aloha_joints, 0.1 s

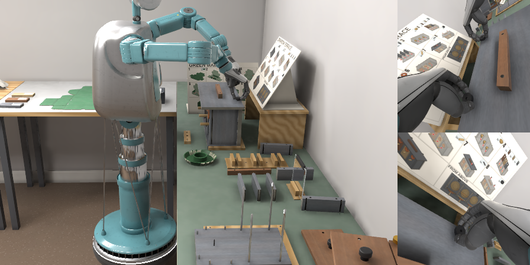R joints 100 32 -104 110 53 -81 97, 512 -124 226, 0 0 -100, 98 -22 0, 19, tips 14 30 124, 24 63 125, 7 64 125. L joints 114 39 -122 105 82 -33 28, 512 121 227, 1 1 -100, -73 69 0, 18, tips 17 -29 124, 24 -63 125, 5 -63 125. Torso joints 376. Base. Camera 238 -2033 788, 5 93 -36, 100 -4 2
[1.981, 0.681, -2.128, 1.826, 1.422, -0.584, 0.494, 0.19, 0.017, -0.029, 0.124, 0.024, -0.063, 0.125, 0.005, -0.063, 0.125, 1.749, 0.553, -1.808, 1.912, 0.932, -1.407, 1.692, 0.20, 0.014, 0.030, 0.124, 0.024, 0.063, 0.125, 0.007, 0.064, 0.125, 0.376, 0.000, 0.000, 0.000]

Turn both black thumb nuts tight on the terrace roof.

[1.842, 0.712, -1.953, 1.694, 1.774, -0.667, -0.151, 0.04, 0.016, -0.057, 0.113, 0.022, -0.049, 0.120, 0.005, -0.049, 0.119, 1.733, 0.450, -1.787, 1.819, 0.989, -1.600, 1.920, 0.04, 0.018, 0.056, 0.113, 0.022, 0.052, 0.120, 0.006, 0.052, 0.119, 0.375, 0.000, 0.000, 0.000]
